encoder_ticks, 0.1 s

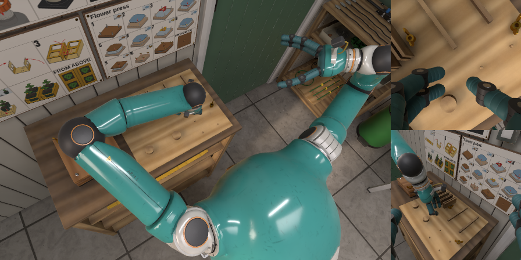R joints 48 86 63 137 -61 81 -68, 317 -217 391, 66 67 -34, 74 -66 15, 126, tips 0 -75 146, 12 74 147, -12 74 147. L joints 139 56 -88 124 -89 72 -30, 446 14 115, 31 -14 -94, -63 -78 -9, 25, tips 0 21 145, 12 -21 147, -12 -20 147. Torso joints 350. Base. Camera 83 292 892, 32 -31 -89, -54 -84 10
2597,3025,2767,3604,1351,2970,1272,126,0,-75,146,12,74,147,-12,74,147,3631,2683,1043,3456,1036,2865,1704,25,0,21,145,12,-21,147,-12,-20,147,350,0,0,2048

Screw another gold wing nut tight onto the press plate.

2597,3024,2767,3604,1351,2970,1272,126,0,-75,146,12,74,147,-12,74,147,3631,2538,1046,3300,1110,2893,1624,24,0,21,145,12,-21,147,-12,-20,147,349,0,0,2048
